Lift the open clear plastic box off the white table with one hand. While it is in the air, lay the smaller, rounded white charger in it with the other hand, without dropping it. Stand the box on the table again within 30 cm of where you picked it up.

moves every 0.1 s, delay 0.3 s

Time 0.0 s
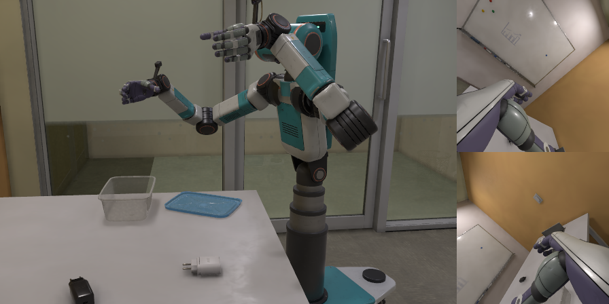C515 R424545631537505407407499463093t515490622i521603619m504605623r487605619l472601598e475591735 L489501517404512474472492596093t515510622i521397619m504395623r487394619l472398598e574553523

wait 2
Li501500500r500508502l500502501
Li502500500m501500500r500536501l501519507
Li502500500m502500500r501558485l504543503
Lr503559464l509560482
Lr504537463l509547467
Lr503515473
Lr501504488l502505488
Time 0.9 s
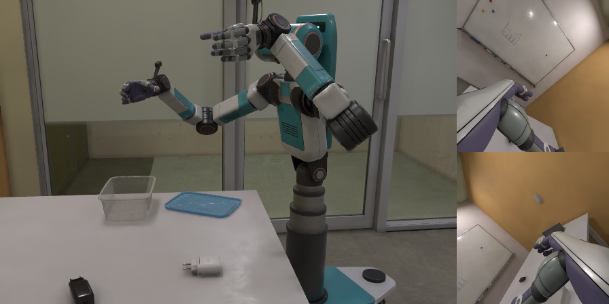C515 R424545631537505407407499463093t515490622i521603619m504605623r487605619l472601598e475591735 L489501517404512474473492596093t515510622i523397619m505395623r487431620l473420605e574553523

Ll502502494
R501502498502500503500t500504500i500497501m500496500r500496500l500498501 L501505497500500498500t500496500i500503501m500504500r500501497
R501505494504500508500t500507500i500494502m500493500r500493500l500495503 L501513493500500496500t500493500i500506502m500507500
R503510488508499515500t500510500i500491503m500490500r500490500l500493504 L503525486501500493500t500490500i500509503m500510500
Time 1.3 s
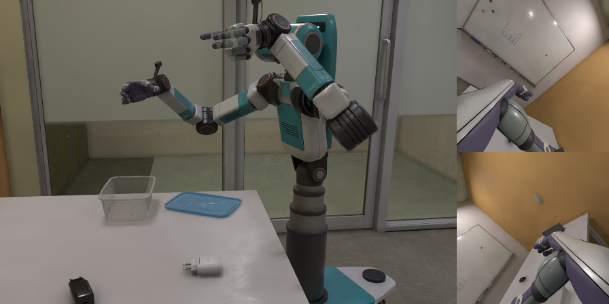C515 R424545631537505407407499463093t515490622i521603619m504605623r487605619l472601598e475591735 L489501517404512474473492596093t515510622i523397619m506395623r491468581l481466574e574553523

R504515483512498522500t500510500i500490503m500489500r500490500l500493503 L504537480501500489500t500489500i500508502m500511500r500500499
R505519479514497526500t500511500i500490502m500489500r500490500l501493503 L505545475501500486500t500489500i500509502m500511500
R506522478516496529500t500511500i500489501m500489500r500490500l501493503 L506550474501500485500t500496500i500504501m500505500
R507524478516495530500t500510500i500489501m500489500r500489500l500494502 L507552475501500484500t500497500i500503501m501504500
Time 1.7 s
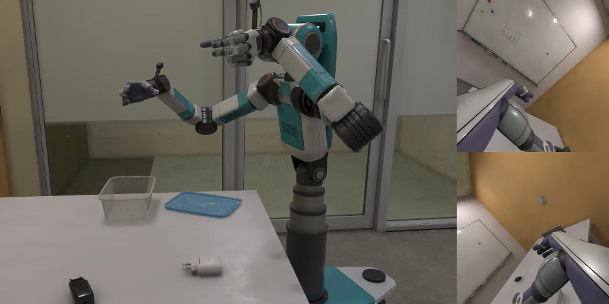C515 R425548629536516408408490462086t515497622i521597621m504598623r488598620l472597601e474590734 L489508513405518474472493596086t515503622i523402621m506402623r491469578l482468571e580554523

R508523478516494529500t500507500i500489500m500489500r500489500l500493502 L507552476502501484500i500503500
R508524479516493529500t500506500i500496500m500495500r500491500l500492502 L506553476502502484500t500498500
R509525480516492529500t500505500i500498500m500495500r500496500l500493502 L506554477502502485500t500496500i500503501m500504500r500500499
R509526481516492529500t500506500i500497500r500497500l500494501 L506553480502502485500t501484499i500508501m499509499r500501496l501500497
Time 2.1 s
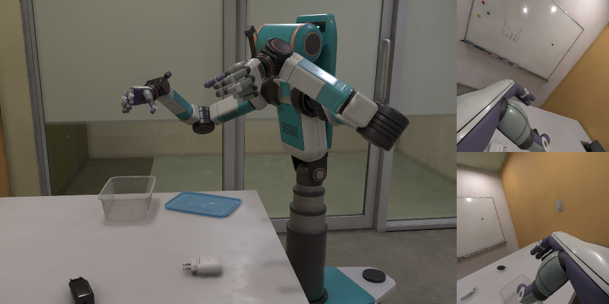C515 R427559619527550418421463451059t515510622i521584623m504584623r488585620l472588605e471589729 L492530502412539474471498596069t515494622i523410623m506411623r491469578l482468570e596553524

R507527480516491529500t500500499i500495499 L505554479503502484500t499500500i501500500m500499500r499500500l500499500
R506524481514490525500t501516496i499486498m500493498e491485493 L504549481503503486500t500504500m500496500r500500501
R505519485511491519500t500498500i500499500m500499500e486462506 L503538487502502490500i500496499
R504515490509493515500t500499501m500501500e485445512 L502530491501502492500l501500501
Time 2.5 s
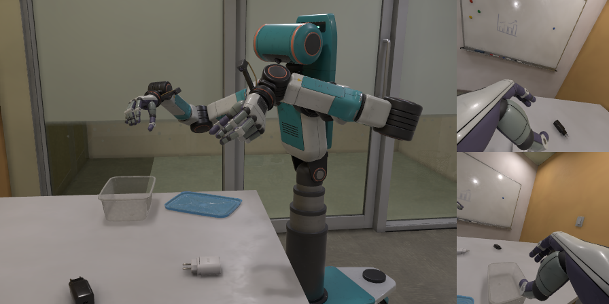C515 R429571611506576436448448433044t515518622i521578623m504576623r488577620l472579607e468587724 L494555493423559478474502597057t515488622i523415623m506417623r492469577l482468570e604549526

R503515492508494514500l501498501e487443508 L501529492501502492500
R502516493508493515500e490443501 L500530492502502492500
R500520494509493515500i500501500l500499500e492447493 L496534493502503491500
R500519494510492515500l500501500e494455487 L496533493502503491500
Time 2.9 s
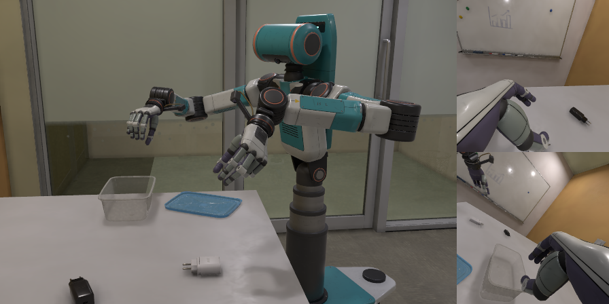C515 R431581604488586451475449417037t515521622i521572623m504574623r488575620l472577607e463572724 L496574486433573483478503598063t515491622i524413623m506413623r491469578l482467570e604550526

R500523493511491517500e495460481 L495538492502503491500e486514498
R499527492512488520500e497459474 L493545492503503489500
R498526493512488519500l500501500e498468473 L493542494503503489500
R498519495509491514500e499480478 L496533497502503492500
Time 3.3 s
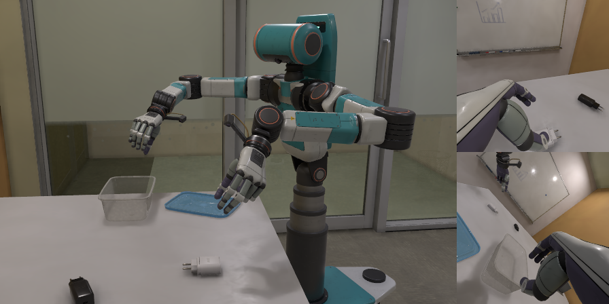C515 R431589601472587460496457410040t515520622i521575623m504575623r488575620l473576607e459550722 L496589483443581488483502598063t515491622i524413623m506413623r492469578l482468570e600555525

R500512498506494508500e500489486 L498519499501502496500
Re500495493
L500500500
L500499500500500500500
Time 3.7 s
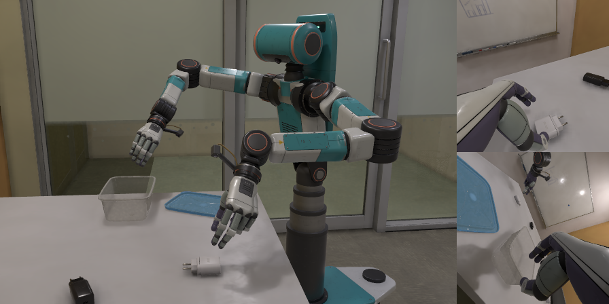C515 R429599598455583468521475406040t515520622i521575623m504575623r488575620l473577607e458537712 L493607480455589494488500599063t515491622i524413623m506413623r492469578l482468570e593563525

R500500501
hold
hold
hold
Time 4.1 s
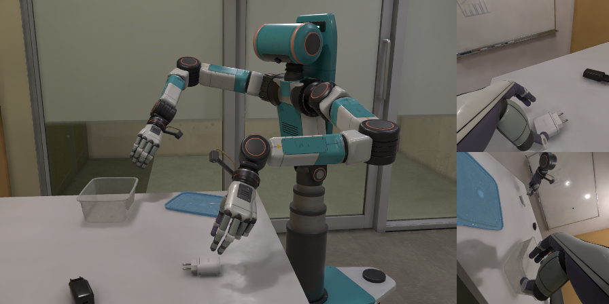C515 R429600598454583469524477405040t515520622i521575623m504575623r488575620l473577607e458535710 L493609480456590495489500599063t515491622i524413623m506413623r492469578l482468570e592563525

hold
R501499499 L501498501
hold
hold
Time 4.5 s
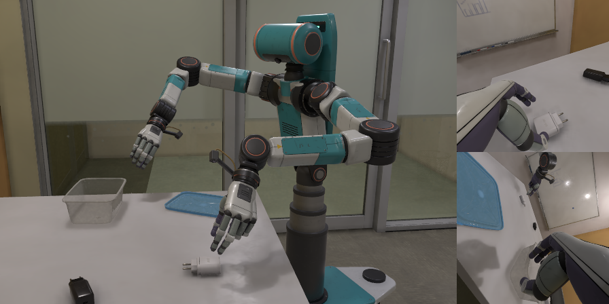C515 R429600598454583469524477405040t515520622i521575623m504575623r488575620l473577607e458535710 L493609480456590495489500599063t515491622i524413623m506413623r492469578l482468570e592563525

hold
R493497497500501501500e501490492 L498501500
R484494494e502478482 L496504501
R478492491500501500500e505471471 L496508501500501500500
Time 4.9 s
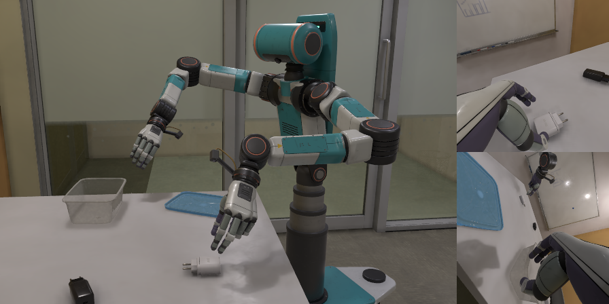C515 R429600598454583469524477405040t515520622i521575623m504575623r488575620l473577607e458535710 L493608480456590495489500599063t515491622i524413623m506413623r492469578l482468570e592563525

R473492490500502500500 L496511501
R471493489500502500500e509475463 L497512500500501500500
R471498489500502500500e507488466 L497513500
R476509491e500507475 L497512500
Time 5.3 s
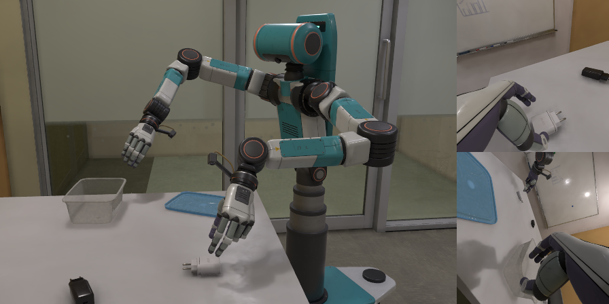C515 R421598595453583469522478405040t515520622i521575623m504575623r488575620l473577607e459527703 L491611481456590495489500599063t515491622i524413623m506413623r492469578l482468570e591564525

R482518492e495521487 L497511501
R487526495 L497512501
R489528496 L498512500
R492525496 L498510499
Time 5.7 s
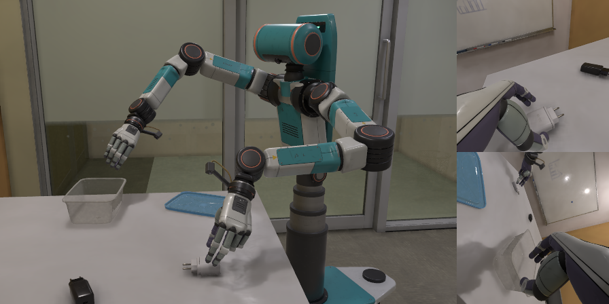C515 R410600591452583471520478405040t515520622i521575623m504575623r488575620l473577607e462522688 L490616480456590496490500600063t515491622i524413623m506413623r492469578l482468570e589567525

R494521496t500502500i500499500m500499500r500497500l500498500 L498508500t500498500i500505500m500502500
R496514496t500506500i500495500m500495500r500494500l500495501 L499506500t500495500i500506500m500505500
R498508497i500492500m500492500r500494500 L500503500
R499503499t500505500i500495500m500496500r500494500l500494500 Lt500498500i500503501m500501500r500500499
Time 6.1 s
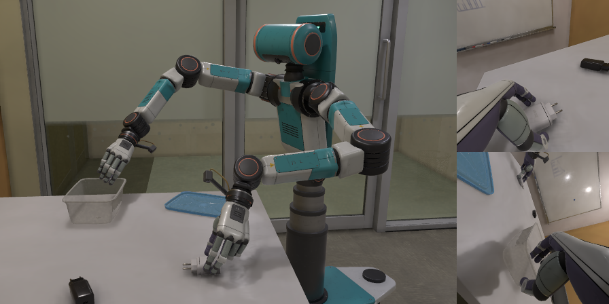C515 R405611589452583471520478405040t515520622i521575623m504575623r488575620l473577607e459533684 L489622480456590496490500600063t515491622i524413623m506413623r492469578l482468570e588570525

Rt500504500i500495500m500495500r500495500l500497500 Lt500490498i500507500m500504499r500500497l501500498
Rt500502500i500498500m500499500l500497500 Lt499501500i500501500m500502500r500500499l500500501
Rt500506498i500497499m500498499r500495500l500495500 Lt499499500i500500499m500503500l500500501
Rt500501500i500499500m500499500r500498500l500499500 Lt500505501m500504501
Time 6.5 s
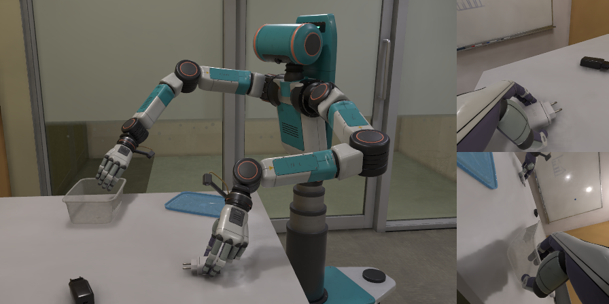C515 R404615588452583470520478405027t515526622i521568623m504569623r488568620l473570608e459537682 L488623480456590496490500600053t516487622i524419623m506417623r492469578l482468570e587571525

Rt500503500i500497500m500496500r500495500l500497500 Lt500503500m500504500
Rt500503501r500494500l500495500 Li500500501m500505500
Rt500504500i500496499m500496500r500494500 Lm500505500
Rt500505500i500496499m500496500r500494500l500494500 Lm500505500
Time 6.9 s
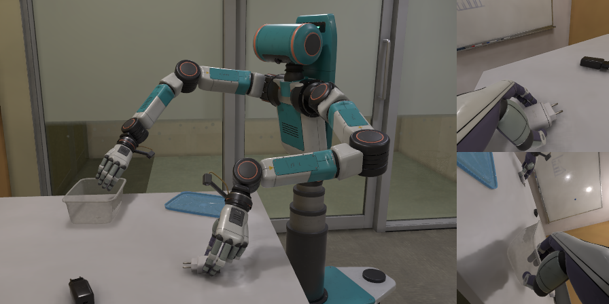C515 R404615588452583470520478405021t515530622i521565623m504566622r488563620l472567608e459537682 L488623480456590496490500600050t515486622i524421622m506422623r492469578l482468570e587571525

Rt499505500m500496501r500494500l500494500 Li500498500m500502500
Ri500500501m500496500l500494499 Lt501489499i500503500m500504499r500500498l501500499
Rt500504500m500495500l500494499 L500500500t501478496i499508499m500509497r500501496l501501496
Rt500505500i500499500m500495500 Lt502471493i499513498m499513495l502501496
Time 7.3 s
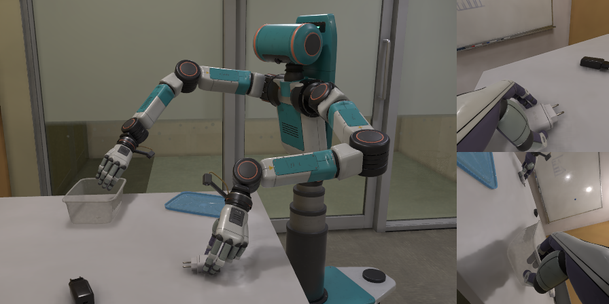C515 R404615588452583470520478405011t516535622i521560622m504561623r488555620l472560608e459537682 L488623480456590496490500600050t515489622i524421623m506427623r492469578l482468570e587571525

Rt500505500i500498500m500495500l500499500 Lt501476494m499516495r500501496l502501496
Rt500505500i500496499m500496500 Lt501474493i499512498m499520494r500501496l502500496
Rt500499500i500495499m500497500 Lr500501496l501500496
Rm500500499r500499499l500499500 Lr500501496l501501496
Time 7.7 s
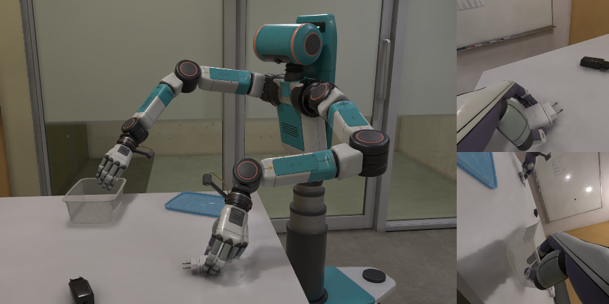C515 R404615588452583470520478405003t515540622i521560622m504555623r488552620l472554607e459537682 L488623480456590496490500600043t516483622i523424623m506425623r492470575l483469566e587571525

Rt501506498i500501501m500498499r500498499l500498500 Li499511499r500501496l500501496
Rt502518493i500497499m500496498r500497499 Lt500473493r500501496
Rt503527487i499492497m501492497 Lr500501496
Rt503527486i499488496m501491496r501496498 Lr500500496l501499498
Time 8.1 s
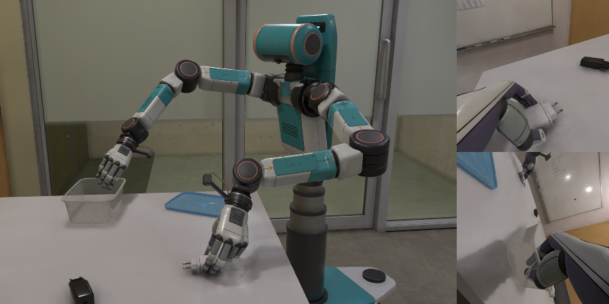C515 R404615588452583470520478405001t515539623i521556621m504553623r488552620l472554607e459537682 L488623480456590495490500600043t516484622i523425623m506426623r492471570l484470561e587571525

Rt503525487i499487496m501490495r501495498
Rt503524487r501496498
Lr500500497
Rt502524487
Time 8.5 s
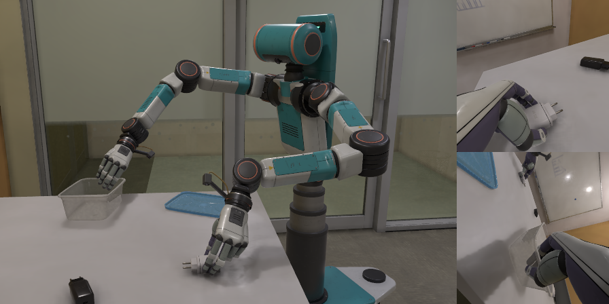C515 R404615588452583471520478405000t516544622i521557622m505553623r488551619l472552607e459537682 L488623480456590495490500600043t516484622i523425623m506426623r492472566l483470558e587571525

hold
L501499500
R500498500 L501493500
R500497500r500498499 L500485500
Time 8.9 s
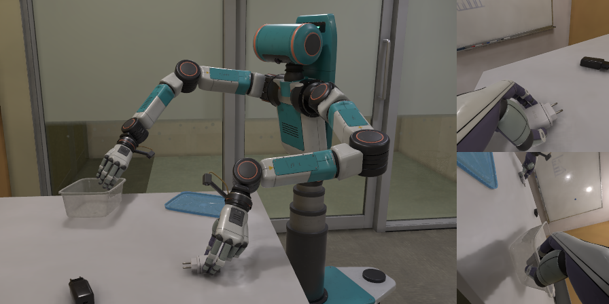C515 R404615588452583471520478405000t516543622i520556621m505553623r488550619l472552607e459537682 L488623480456590495490500600043t516484622i523425623m506426623r492472565l484469557e587571525

R500495500 L499472501
R501493500 L499462502500501500500
R501491500 L496454504500503500500t499473493i500510499
R500491501500499500500 L492451507500506499500
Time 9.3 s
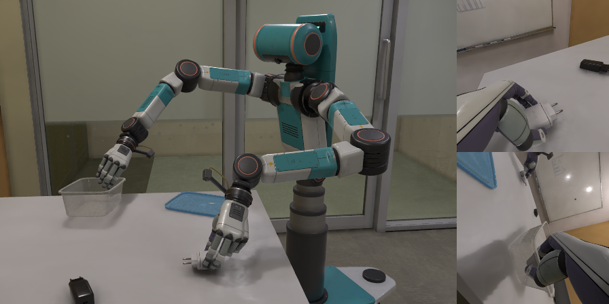C515 R404614588452583471520478405000t516543622i520556621m505553623r488550619l472552607e459537682 L488619480457590496490500600043t515484622i523426623m506426623r492472565l484469557e588570525

R500491500500498500500 L486452512499509499500
R500490500499497500500 L481456517499510499500
R500490499499497500500 L475461522500511499500e480498499
R500491500500497500500e501497501 L470467526500511499500e474498499
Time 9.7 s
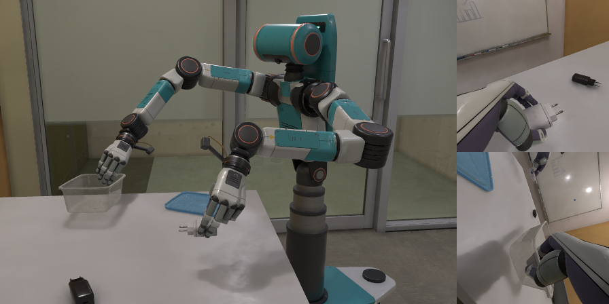C515 R404611588452583470521478405000t516543622i520556621m505553623r487550619l472552607e459534681 L486599483457590498497501600043t514484622i523426623m506426623r492472565l484469557e587565524

R501490499500497501500 L468473529499511499500
R500491499 L466478531499511500500
R500490499499498500500t501524488m500490495 L464481532499511500500t502473492
R500491499500497500500 L463485532499511499500
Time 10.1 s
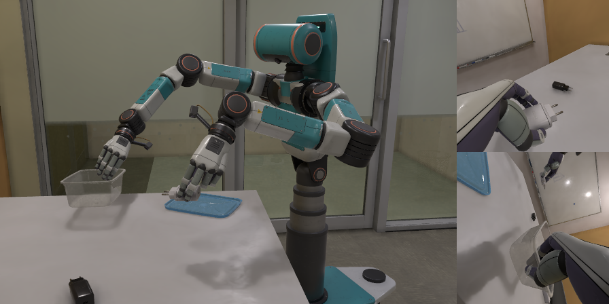C515 R404607587454583468525477406000t516543622i520556621m505553623r487550619l472552607e460532681 L474583493459591504513501599043t514484622i524426623m506426623r492472565l484469557e578564524

R500491498500497500500 L462488534499511499500
R500490497499497500500 L463490534500511500500
R500491498 L463492534500511500500
R500492498500498500500e500499499 L462494534499511499500e466496512
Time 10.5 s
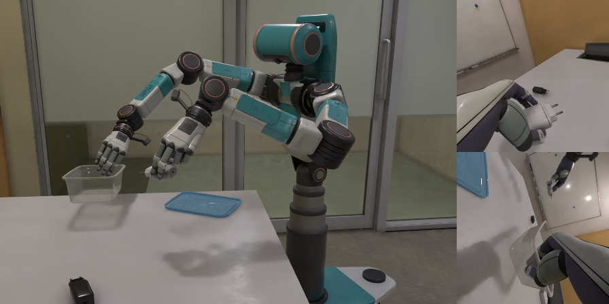C515 R404603586454582466529477407000t516543622i520556621m505552623r487550619l472552607e461530680 L458575508461592510530502595043t514484622i524426623m506426623r492472565l484469557e563565525

R500492496500497500500e501500498 L462495534499511499500e465495514
R500492496500497500500 L462496534499511500500e465496516
R500492495500497500500 L462499534499511500500e467496517
R500491495499497501500 L463499534499511499500
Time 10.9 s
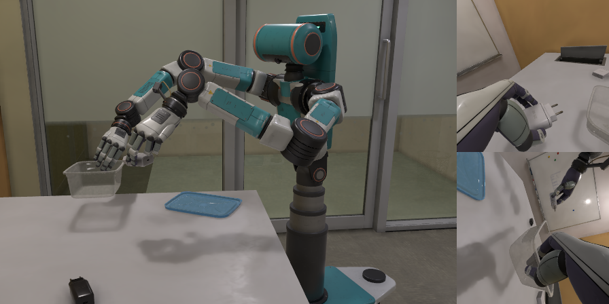C515 R404599585456582464532477408000t516543622i520556621m505552623r487550619l472552607e461528679 L441572523465592515546502589043t514484622i524426623m506426623r492472565l484469557e547565530

R500493495 L462500535499511499500
R500494495500498500500 L462501535499511500500
R500494494500497500500 L464503533499510500500t503473493i499510498m500520493
R500495494t500524487i500489496m500489494 L467504529499509500500
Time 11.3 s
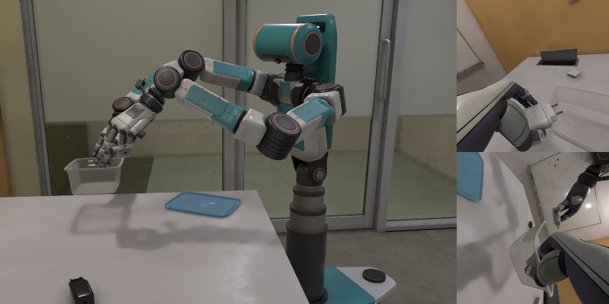C515 R404596583457582461537477410000t516543622i520556621m505552623r487550619l472552607e462528677 L424572538470593520560502580043t514484622i524426623m506426623r492472565l484469557e531563538

R500497496500499500500 L475503523500508500500
R500498497500499500500 L484502515500505500500
L493500507
hold
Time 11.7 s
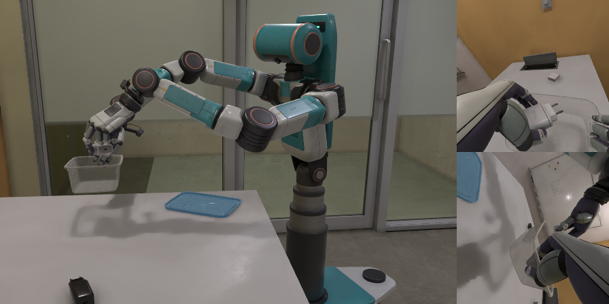C515 R404594580458582460539477411000t516543622i521556621m506552623r487550619l472552607e463528674 L409574552474594523572503570043t515484622i524426623m506426623r492472565l484469557e518561549

hold
hold
R501499501499500501500 L501506502499500499500
R501499501498500503500 L500513504498500498500
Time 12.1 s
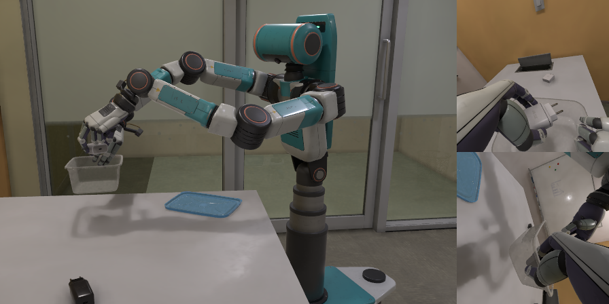C515 R404594580458582460540477411000t516543622i521556621m506552623r487550619l472552607e463529673 L406574555475594524574503567043t515484622i524426623m506426623r492472565l484469557e514560553

R500499501497500504500 L500520504497500497500
R501499500497499504500 L500523502496500496500
R501499500498500503500m499488493 L500525501497500497500e500506501
R501500500498500502500 L500524501498500498500
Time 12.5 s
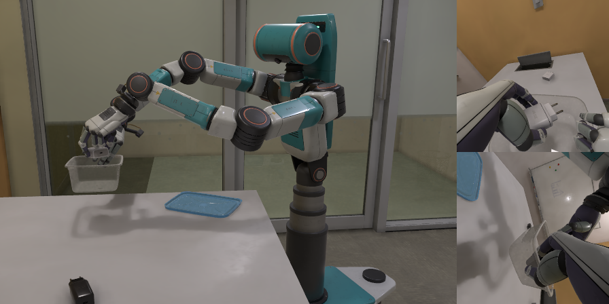C515 R404594580456580459540476412000t516543622i521556621m506552623r487550619l472552607e462529674 L406578556476595522574503567043t515484622i524426623m506426623r492472565l484469557e514561554

R501499500499500502500 L501523499
Ri499491497m497486492 L501522500
L501519499499500500500
Rm498487493 L501515499t501479495i499507499m500515495
